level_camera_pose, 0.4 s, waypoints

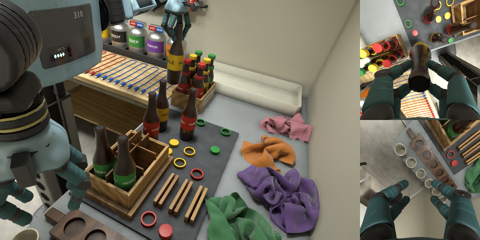R -156 297 190, 0 100 0, 90 0 43, 43, tips 19 -29 131, 19 30 131, -19 30 131, -19 -29 131. L 7 234 848, 0 100 0, -71 0 -71, 23, tips 19 19 130, 19 -20 131, -19 -5 126, -19 5 126. Base. Camera 608, 6 59 81, 99 -11 0
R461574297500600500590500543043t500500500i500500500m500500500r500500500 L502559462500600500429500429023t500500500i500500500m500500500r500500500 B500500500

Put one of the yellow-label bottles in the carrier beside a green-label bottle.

Rm500499500r500499500 L500550458500600500429500430008t500482493i500530485m500515492r500485492
